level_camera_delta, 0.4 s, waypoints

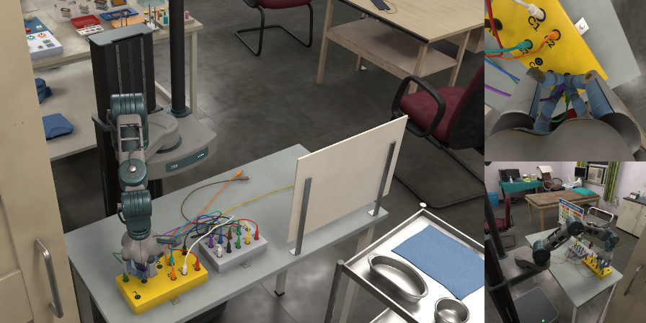R -215 1213 1100, 0 100 7, -76 5 -64, 5, tips 0 -15 156, 9 0 155, 0 9 156, -15 0 156. Base. Camera 1289, 3 60 80, 100 -5 0

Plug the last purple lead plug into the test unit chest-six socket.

R500511494500500500495t500517490i474500481m500472479r527499482 B500500500
